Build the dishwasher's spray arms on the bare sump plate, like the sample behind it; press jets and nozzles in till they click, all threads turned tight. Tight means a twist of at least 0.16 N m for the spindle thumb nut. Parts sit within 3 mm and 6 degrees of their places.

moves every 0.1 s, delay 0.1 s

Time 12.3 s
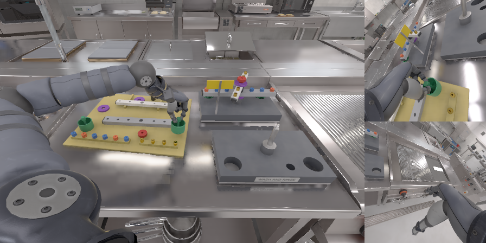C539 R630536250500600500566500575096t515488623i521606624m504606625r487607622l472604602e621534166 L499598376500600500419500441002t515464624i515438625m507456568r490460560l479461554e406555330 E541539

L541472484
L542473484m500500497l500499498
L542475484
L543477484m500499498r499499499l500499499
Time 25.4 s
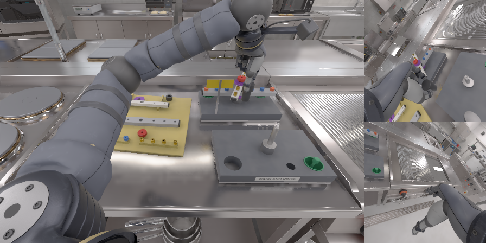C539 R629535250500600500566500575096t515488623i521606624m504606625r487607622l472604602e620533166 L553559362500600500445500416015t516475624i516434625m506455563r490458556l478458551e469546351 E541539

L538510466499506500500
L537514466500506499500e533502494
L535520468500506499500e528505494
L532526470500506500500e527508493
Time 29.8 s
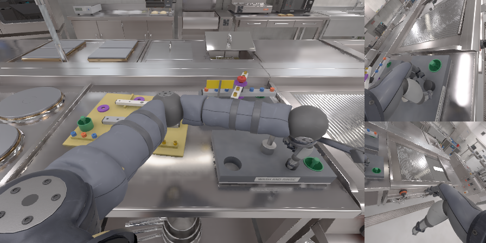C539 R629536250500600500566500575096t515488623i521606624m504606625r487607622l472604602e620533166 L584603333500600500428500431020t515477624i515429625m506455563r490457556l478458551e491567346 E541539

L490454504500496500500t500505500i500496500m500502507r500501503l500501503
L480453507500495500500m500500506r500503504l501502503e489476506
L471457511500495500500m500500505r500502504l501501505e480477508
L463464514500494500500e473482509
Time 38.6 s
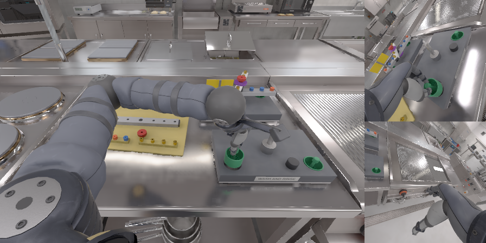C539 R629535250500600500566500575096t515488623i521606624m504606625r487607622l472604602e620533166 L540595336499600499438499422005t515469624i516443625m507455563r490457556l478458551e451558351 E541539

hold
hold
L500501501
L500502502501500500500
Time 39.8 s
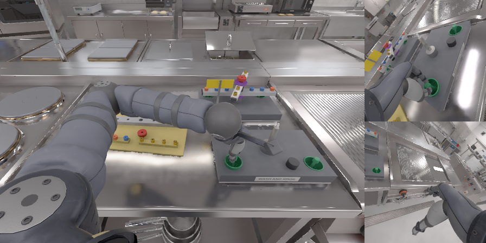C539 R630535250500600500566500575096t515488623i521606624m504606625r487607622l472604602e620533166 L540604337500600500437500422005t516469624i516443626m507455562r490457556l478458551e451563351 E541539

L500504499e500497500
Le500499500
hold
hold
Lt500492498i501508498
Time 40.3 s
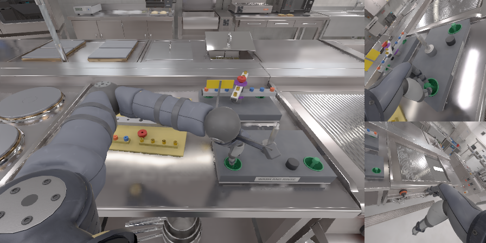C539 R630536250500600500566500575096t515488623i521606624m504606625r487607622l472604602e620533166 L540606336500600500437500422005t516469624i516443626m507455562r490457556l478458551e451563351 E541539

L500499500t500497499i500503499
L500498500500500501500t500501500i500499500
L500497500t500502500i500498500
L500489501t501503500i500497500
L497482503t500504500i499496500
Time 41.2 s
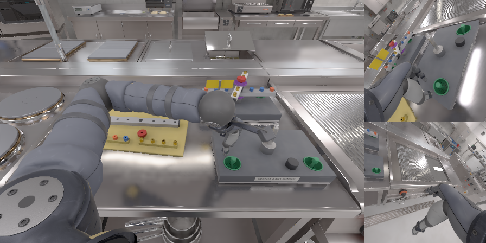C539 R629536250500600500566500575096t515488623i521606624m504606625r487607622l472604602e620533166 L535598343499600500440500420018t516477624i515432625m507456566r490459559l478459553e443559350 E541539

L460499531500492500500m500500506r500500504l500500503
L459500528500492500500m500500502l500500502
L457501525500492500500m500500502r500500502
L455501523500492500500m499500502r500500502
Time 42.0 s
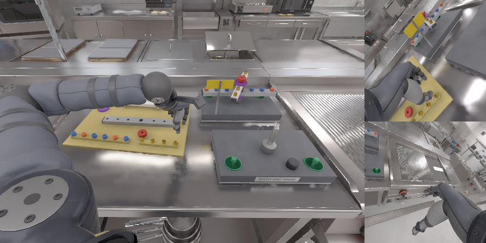C539 R630536250500600500566500575096t515488623i521606624m504606625r487607622l472604602e620533166 L497598366500600500461500408020t516478624i515429626m506457574r490459566l478460559e407555331 E541539

L451505508500492500500
L450505506500492500500e472492463
L450506503501492501500
L451507500501492500500
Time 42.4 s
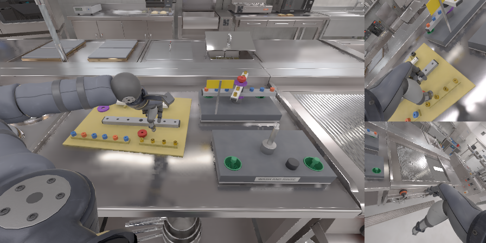C539 R629536250500600500566500575096t515488623i521606624m504606625r487607622l472604602e620533166 L475601371500600500473500404020t516478624i515429626m506457574r490460566l479461560e393550316 E541539

L452509497500493500500
L455510494500494500500
L466512494500496501500e490497472
L479513496e495499484
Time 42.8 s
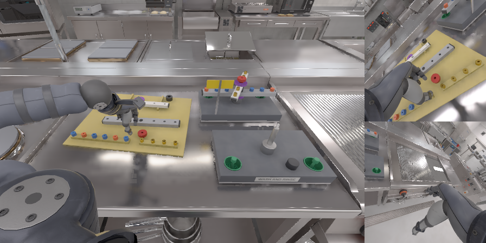C539 R630536250500600500566500575096t515488623i521606624m504606625r487607622l472604602e620533166 L454605370500600500483500401020t516478624i515429626m506457574r490460566l479461560e384546298 E541539

L491509498
hold
hold
L500499500
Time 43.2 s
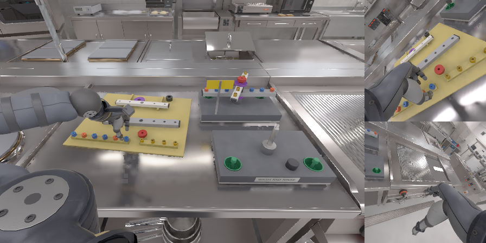C539 R630536250500600500566500575096t515488623i521606624m504606625r487607622l472604602e620533165 L448609368499600500485500401020t516478624i515429626m506457574r490460566l479461560e383546293 E541539

L500501500t500496500i500505500
L500508500i500506500
L501514500500500499500t500496500i500506499
L501514500t499496500i500506499
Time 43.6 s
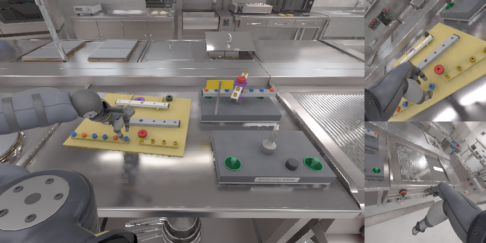C539 R630536250500600500566500575096t515488623i521606624m504606625r487607622l472604602e620533166 L448610368499600500484500401015t516475624i515432626m506457574r490460566l479461560e383546293 E541539

L500510500i500505500
L500505500t500497500
Lt500496500i500504500
Lt500496500i500505500
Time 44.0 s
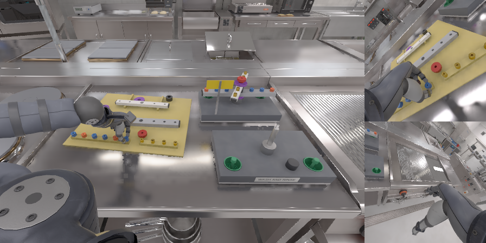C539 R630536250500600500566500575096t515488623i521606624m504606625r487607622l472604602e620533165 L449615368500600500484500401008t515471624i516439626m506457574r490460566l479461560e383546294 E541539

Lt500496500i501505500
Lt500499499i500502499
Lt501494498i501506497m500500499r500500499l500500499
Lt501490497i501509496m501500497r500500497l500500497
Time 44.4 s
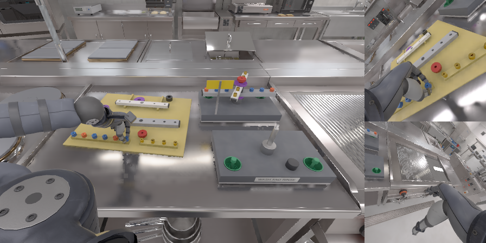C539 R629536250500600500566500575096t515488623i521606624m504606625r487607622l472604602e620533165 L448615368500600500485500401005t515469624i516441626m506457574r490460566l479461560e383546294 E541539

Lt501489497i502510497l501500497
L500497500t501489497m500500497r500500497
L501493501m500500497r500500497l501499497
L505485504m500500497r500500497
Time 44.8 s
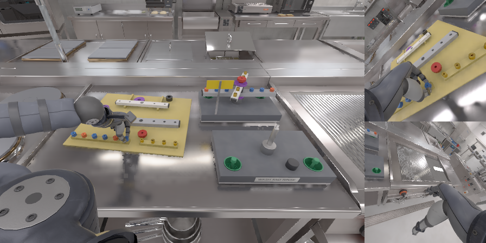C539 R630536250500600500566500575096t515488623i521606624m504606625r487607622l472604602e620533165 L448614368500600500485500401004t515468624i516442625m506456570r490460563l479461557e383546294 E541539

L513479509m500500497r500500497l500500498
L525481519m500500497r500500497l500500498
L536487529
L542494533m500500497r500499498l500499498
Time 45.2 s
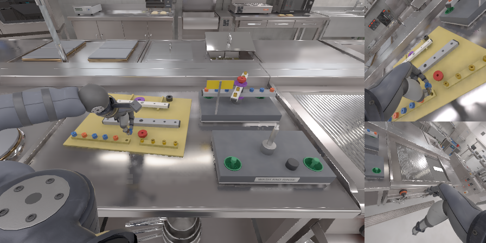C539 R630536250500600500566500575096t515488623i521606624m504606625r487607622l472604602e620533166 L455607373500600500485501401004t515468624i517442625m507456567r491460559l479460554e386547301 E541539

L543498533
L542501532
L539505529t502490497m500499498r499499499l500499499
L529511521
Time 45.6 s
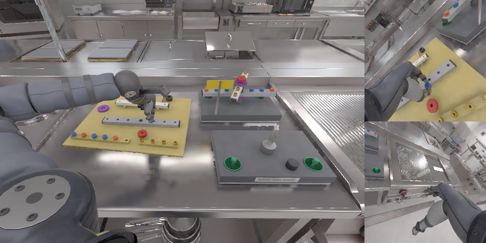C539 R629536250500600500566500575096t515488623i521606624m504606625r487607622l472604602e620533165 L473605387500600500485500401004t515468624i517442625m507456564r491459558l479460552e398552323 E541539

L517514513
L507509506r500499499
L501503501
hold
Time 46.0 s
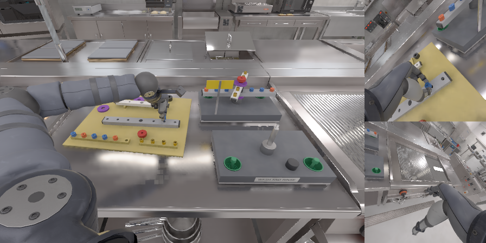C539 R629536250500600500566500575096t515488623i521606624m504606625r487607622l472604602e620533165 L482610394500600500485500401004t516468624i517442625m507455563r490459557l478459551e406556331 E541539

hold
hold
hold
L501500500t501489497i501511496r500499499
L501501499
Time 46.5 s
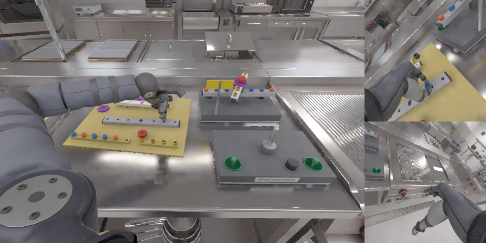C539 R629536250500600500566500575096t515488623i521606624m504606625r487607622l472604602e620533165 L482610394500600500485500401004t516468624i517442625m507455563r490458556l478459551e406556331 E541539

L501503499
L500504500t502489497
L500505500
L500505500
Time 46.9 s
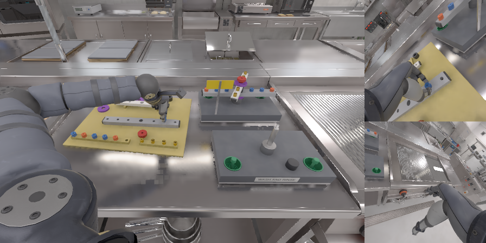C539 R629536250500600500566500575096t515488623i521606624m504606625r487607622l472604602e620533165 L482611394500600500484500401004t516468624i516442625m507455563r490457556l478459551e407556331 E541539

L500505500
L500505500
L500504500
L500505500
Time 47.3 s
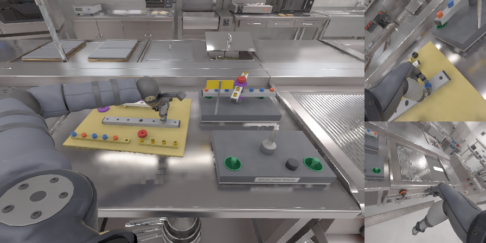C539 R629536250500600500566500575096t515488623i521606624m504606625r487607622l472604602e620533165 L482613394500600500485501401004t516468624i516442625m507455563r490457556l478459551e407556331 E541539

L500505500499500501500
hold
L500501500500500500500
hold
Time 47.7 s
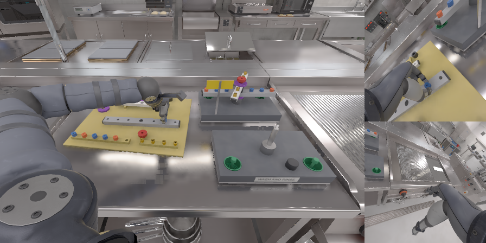C539 R629536250500600500566500575096t515488623i521606624m504606625r487607622l472604602e620533166 L482613394500600500485500401004t516468624i516442625m507455563r490457556l478459551e407556332 E541539

hold
hold
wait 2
L500501500499500500500t500494498i501505498
L500500500t500499500i500500501
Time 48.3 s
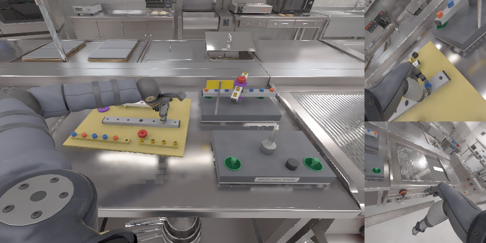C539 R630536250500600500566500575096t515488623i521606624m504606625r487607622l472604602e620533166 L482613394500600501485501401004t516468624i516442625m507455563r490457556l478459551e407556331 E541539

L500499500t500502500i500499500
L500497500t500503500i499498500
L499491500t500504500i499497499
L495483499t500508500i499490500m500500502r500501502l500501502
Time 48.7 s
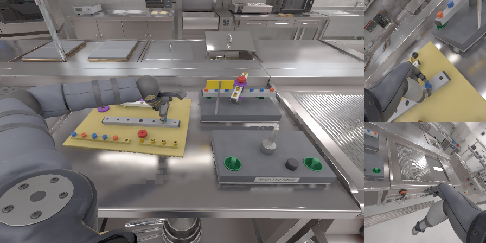C539 R629536250500600500566500575096t515488623i521606624m504606625r487607622l472604602e620533165 L482611394500600500485500401009t516471624i516440625m507455563r490457556l478459551e407556331 E541539

L481482494500499500500t500506500i500490500m500503504r500502506l501503503
L465485490500498500500m500501507r500502506l500502505
L456489488500498500500i500497500m500500506r500501502
L453492487500498500500m500500506r500500504l500500502
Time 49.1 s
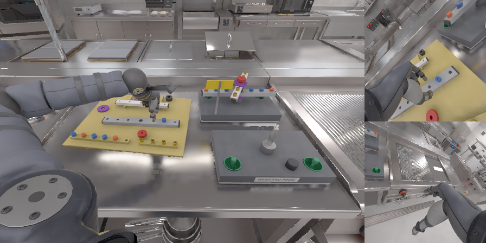C539 R629536250500600500566500575096t515488623i521606624m504606625r487607622l472604602e620533165 L471605391500600500487500401018t516477624i515430625m507457568r490460561l478461555e401553325 E541539

L453495487500498500500m500500505r500500504l501500502
L453497487500497500500m500500502r500500504
L453498487499497500500m499499502l500500502e479491460
L453499487499497500500l500500502e484493463
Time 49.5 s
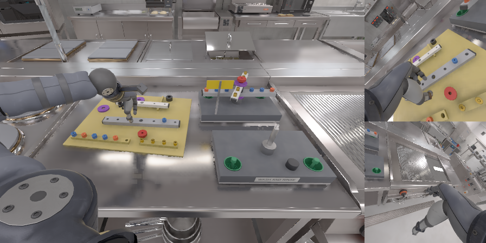C539 R629536250500600500566500575096t515488623i521606624m504606625r487607622l472604602e620533165 L450603385500600500491500400019t515477624i515429625m507457573r490460565l479461558e389547309 E541539

L453500487500497500500m500500501e486492462
L453501487e488491461
L453502487500498500500e491492463
L453503487500497501500e494495468
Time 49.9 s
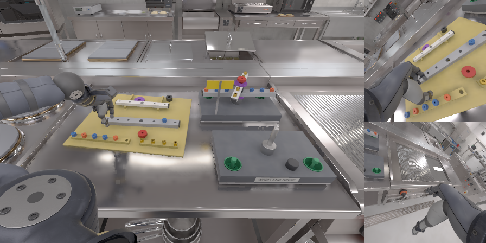C539 R630536250500600500566500575096t515488623i521606624m504606625r487607622l472604602e620533165 L430603380500600500494500400020t515477624i515429625m506457574r490460566l479461559e383543291 E541539

L454505488500497501500
L457507489500498500500
L468511491
L481513495
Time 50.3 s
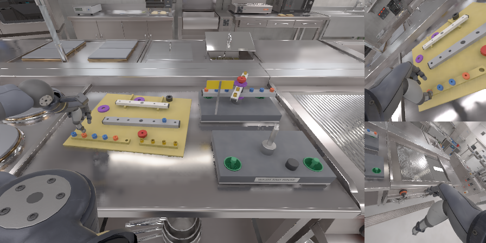C539 R630536250500600500566500575096t515488623i521606624m504606625r487607622l472604602e620533165 L410606375500600500498500400019t515477624i515429625m506457574r490460566l479461559e380541278 E541539

L491509498
hold
hold
hold
L500507500t500497500i500504500
